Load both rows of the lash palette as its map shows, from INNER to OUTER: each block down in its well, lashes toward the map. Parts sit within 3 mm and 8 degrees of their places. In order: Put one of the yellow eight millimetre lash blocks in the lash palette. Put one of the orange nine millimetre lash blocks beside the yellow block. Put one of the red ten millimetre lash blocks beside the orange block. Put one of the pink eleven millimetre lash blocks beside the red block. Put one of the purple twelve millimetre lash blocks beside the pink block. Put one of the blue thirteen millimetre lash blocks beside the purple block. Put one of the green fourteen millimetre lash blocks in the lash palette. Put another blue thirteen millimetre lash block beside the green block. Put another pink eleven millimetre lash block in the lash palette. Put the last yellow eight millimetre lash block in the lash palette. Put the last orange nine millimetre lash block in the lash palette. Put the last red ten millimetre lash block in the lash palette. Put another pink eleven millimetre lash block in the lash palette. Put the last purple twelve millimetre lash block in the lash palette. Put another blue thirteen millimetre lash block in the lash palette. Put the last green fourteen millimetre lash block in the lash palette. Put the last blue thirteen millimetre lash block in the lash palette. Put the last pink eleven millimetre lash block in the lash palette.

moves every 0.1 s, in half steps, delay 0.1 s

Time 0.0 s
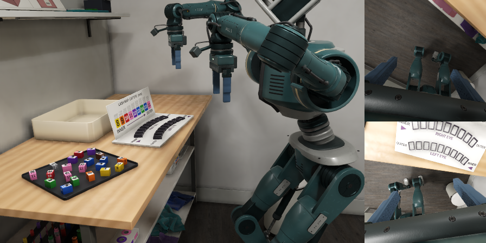C516 R489544603501600501484499599110e549489648 L525555505500600501484499599110e552513436

hold
B500500498
B501501492
B503502483
B505503474
B506504467
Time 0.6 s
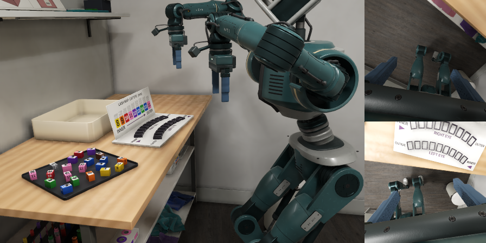C516 R490544605501600501486499599110e551489649 L524555507500600501486499599110e549513437

B508506459
B509506451
B510507444
B511507438
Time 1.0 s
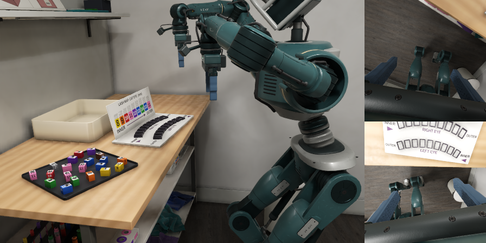C516 R495544615501600501498499600110e561489652 L517555513500600501498499600110e533513441

B513508433
B514509428
B514509424
B514509420
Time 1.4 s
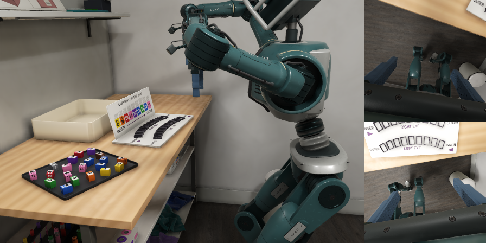C516 R505544631501600500517499599110e577489654 L507555527500600501517499599110e509513453

B515509418
B516510416
B516510415
B516510415
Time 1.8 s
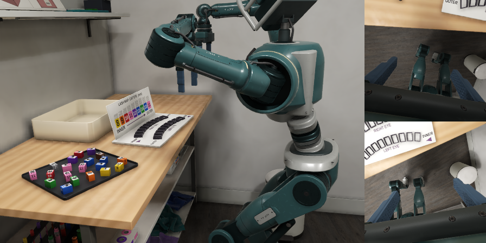C516 R523544648501600500540500592110e598489653 L499555546500600501540499592110e483513473

B515510416
B515510418
B515509421
B514509424
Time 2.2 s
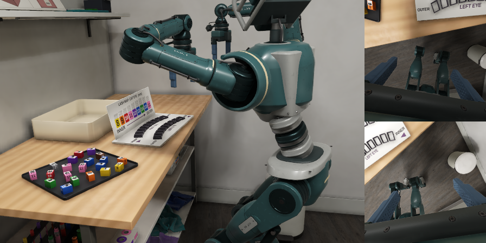C516 R544544660501600500562500579110e618489646 L496555567500600500562499579110e463513500

B513508428
B512508433
B511507440
B510507446
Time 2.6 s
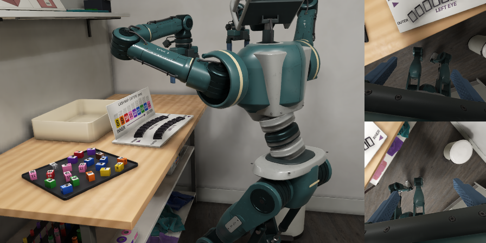C516 R564544665501600500577500564110e633489636 L497555585500600500577499564110e451513527

B509506453
B507505460
B506504467
B504503475
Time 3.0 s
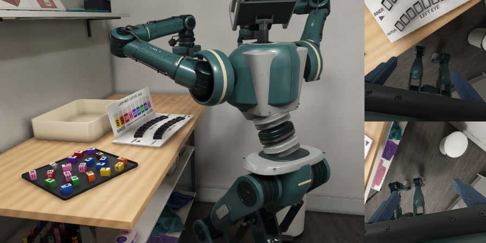C516 R578544667501600500585499552110e642489628 L500555597501600500585499552110e446513546

B503502484
hold
hold
hold
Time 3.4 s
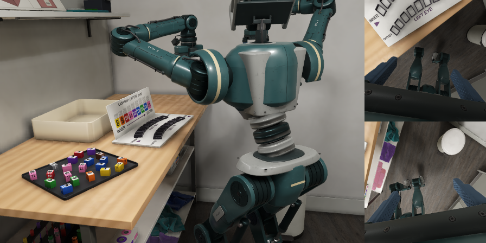C516 R583544667501600500588499548110e645489625 L502555601501600500588499547110e445513554

hold
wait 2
L498500500
L494502501500504498500
L489502502500508498500
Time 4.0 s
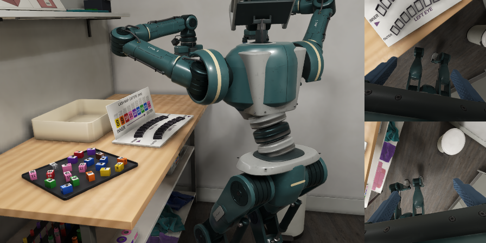C516 R583544667501600500588499548110e645489625 L502555601501600500588499548110e445513553

L484504500501510496500
L479504501503512497500
L473506500503516495500e485514474
L467508501503520495500e484514470
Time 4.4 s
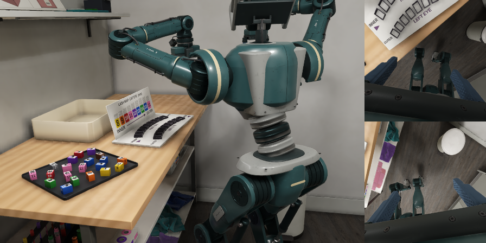C516 R583544667501600500588499548110e645489625 L498555601503600501591497541110e443515550

L461510499505522495500e481522465
L458512496505524495500e482522461
L454514495505526495500
L448516494507528496500
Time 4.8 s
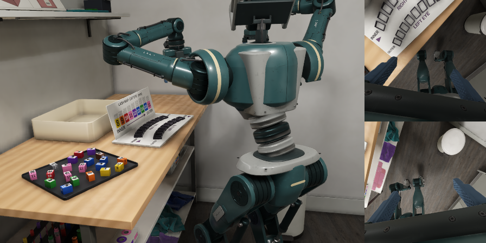C516 R583544667501600500588499548110e645489625 L491557601507600504596492526110e439519543

L445518489509530496500
L442520484509532496500
L439524482509534496500e488530436
L436526477511536498500e493528433
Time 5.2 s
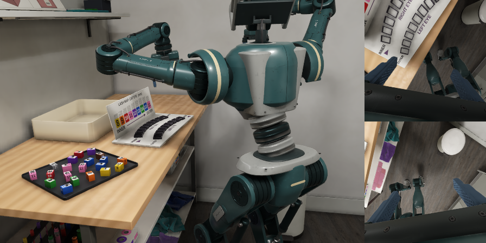C516 R583544667501600500588499548110e645489625 L479561599512599508599488504110e435527532

L433528470510536500500e496530429
L432532464510538502500
L429534459512538503500
L431534453511538505500
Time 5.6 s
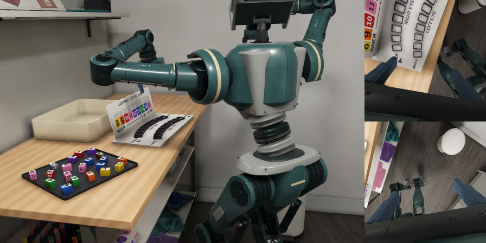C516 R583544667501600500588499548110e645489625 L465567592515598511597488477110e434533517

L433536445511540507500
L436538440508540508500
L437538434508540508500
L443536429506540510500
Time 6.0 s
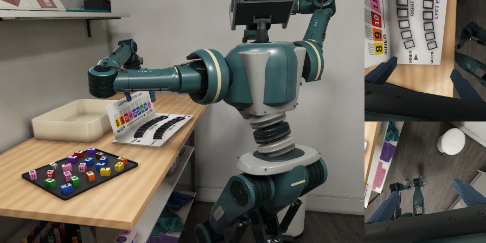C516 R583544667501600500588499548110e645489625 L450575581515598515586494450110e437539500

L446536424506540512500
L451534421504538511500
L453534417502538511500
L458530414501538513500
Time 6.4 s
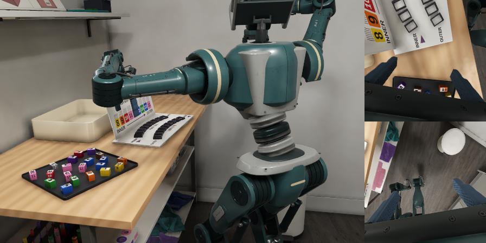C516 R583544667501600500588499548110e645489625 L438583565512598515569502428110e445542484

L465528414499536512500
L471526413498536510500
L475524414498536510500
L481520415496534509500
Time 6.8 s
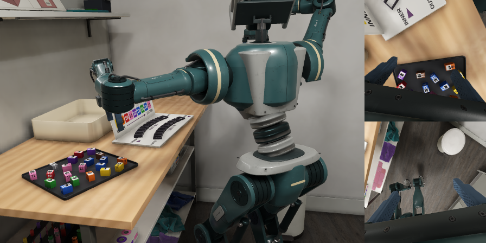C516 R583544667501600500588499548110e645489625 L431589547508599512547507412110e455543471

L486516419496530509500
Re498500500 L489514424494528509500e547488464
L492512428494528507500e544484469
L495508433495526505500
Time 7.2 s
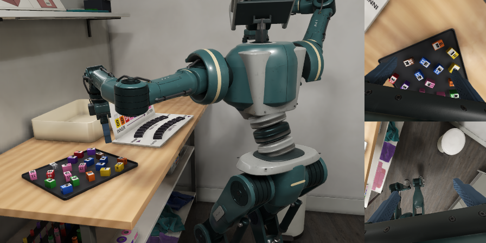C516 R583544667501600500588499548110e645489625 L427593529504600508525507403110e465542462

L498506440495522505500
L498504446493518504500
L500504455493516503500
L501502461496514501500
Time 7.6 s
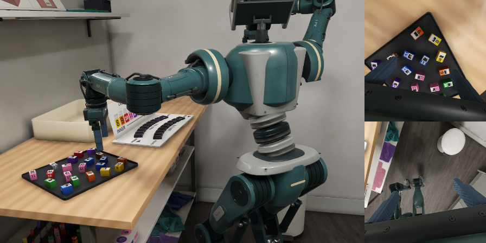C516 R583544667501600500588499548110e645489625 L426594516501600503508503400110e474540457

L501502469498512501500
L501502478498508501500
L501502488498504501500
L501500494
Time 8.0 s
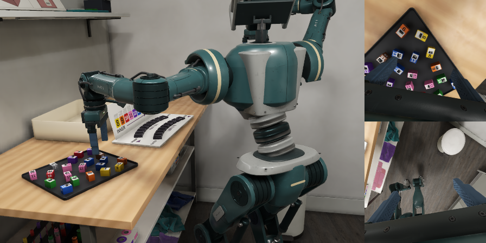C516 R583544667501600500588499548110e645489625 L426594509500600501500501400110e478539455

hold
hold
hold
L500512500500500500460
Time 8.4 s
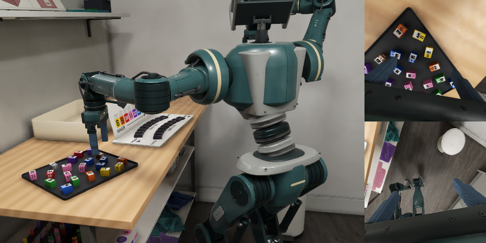C516 R583544667501600500588499548110e645489625 L427594508500600500499500400110e479539454

L502526499500500500460
L505532497500500500460
L505530497500500500460
L505530497500498500460
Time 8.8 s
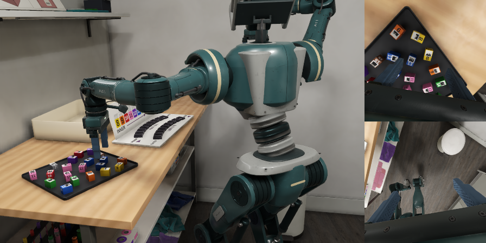C516 R583544667501600500588499548110e645489625 L427600508500600500499500400082e479539454

L505530495500498500460
L505530495500498500462
L505530495
L503530497
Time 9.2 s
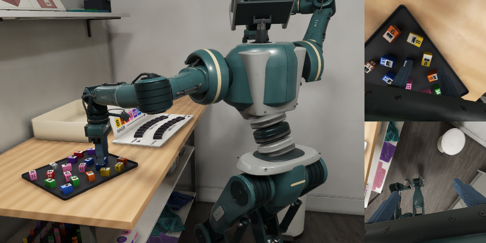C516 R583544667501600500588499548110e645489625 L428606507500600500500500400046e480539454

L502530499
L502530500
L500528500
L500520500
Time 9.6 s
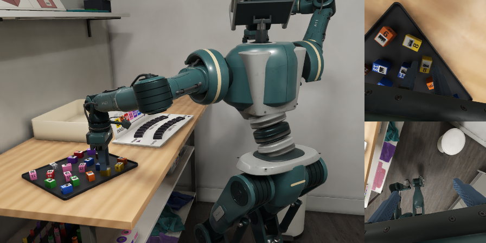C516 R583544667501600500588499548110e645489625 L429612507500600500500500400031e479539454

L500512500
L500506500
hold
hold
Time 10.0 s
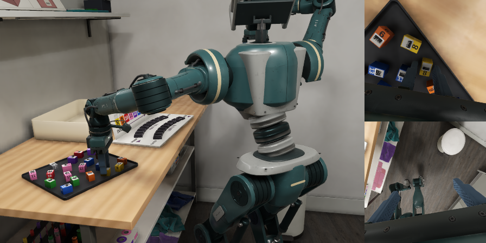C516 R583544667501600500588499548110e645489625 L429615507500600500500500400031e478540454

L500500500500500500485
hold
hold
hold
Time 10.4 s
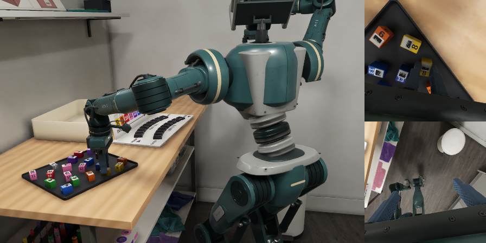C516 R583544667501600500588499548110e645489625 L429615507500600500500500400020e478540454

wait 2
L500494500
L500486500
L500470500e507502497
L501456502500498500500e509504496
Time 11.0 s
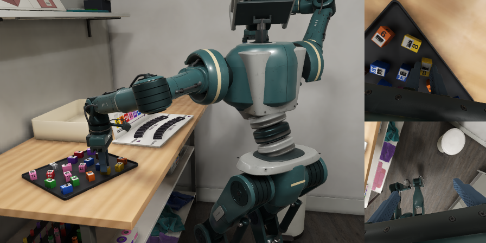C516 R583544667501600500588499548110e645489625 L429613507500600500500500400019e479539454

L504448509500488500500
L505450522500476500500
L508464545500454500500
L513480569500432498500
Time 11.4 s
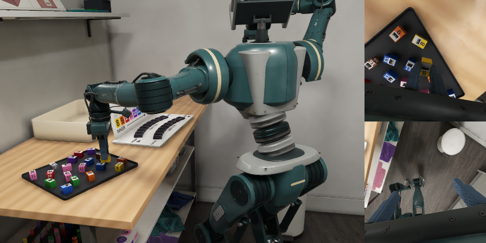C516 R583544667501600500588499548110e645488625 L430602510500600500513500401019e480539454

L516492582499414498500e442508530
L518498588498406500500e436510536
L520500593500402500500e432508546
L520500593500400500500e430506554
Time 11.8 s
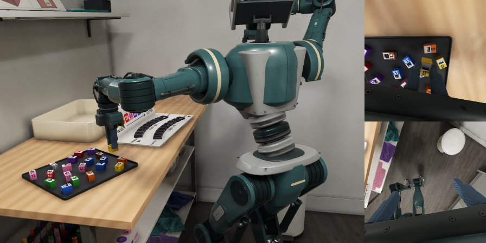C516 R583544667501600500588499548110e645488625 L433601528500600499568500427019e468540460

L519498595500400500500e429508559
L520500593500400500500
L520500593500402500500
L518500592500402500500
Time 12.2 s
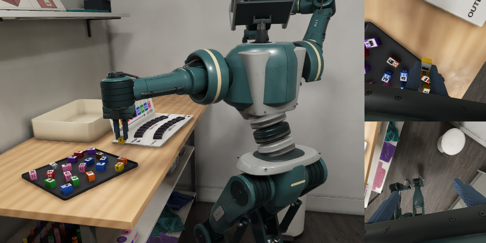C516 R583544667501600500588499548110e645489625 L437601548500600500600500490019e454541473

L518500592500400500500
L520500593502400500500
L520500593502400500500
L520500593500402500500
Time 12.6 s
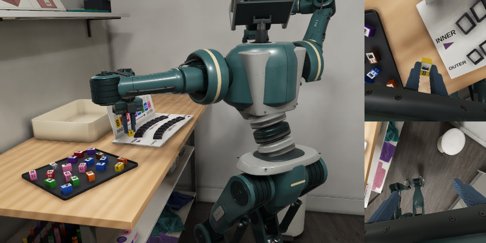C516 R583544667501600500588499548110e645489625 L442601568500600500582500558019e441542490

L518504592500402500500
L518508590500404500500e474502593
L517512578502416500500
L514512565502432500500
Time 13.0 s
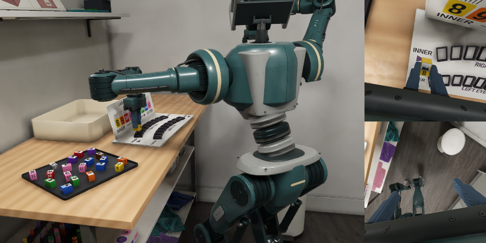C516 R583544667501600500588499548110e645489625 L446602587500600499526501597019e435544511

L509512539500456500500
L504508519500476500500
L501502506
L500500502
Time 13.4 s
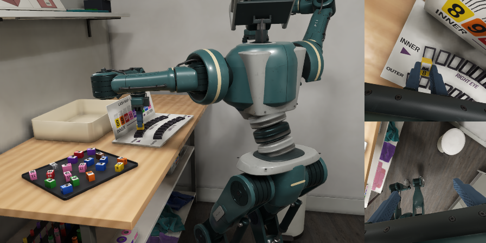C516 R583544667501600500588499548110e645489625 L447604594500600500497500600019e433545521

hold
hold
L493504503
L487508503
L485510505
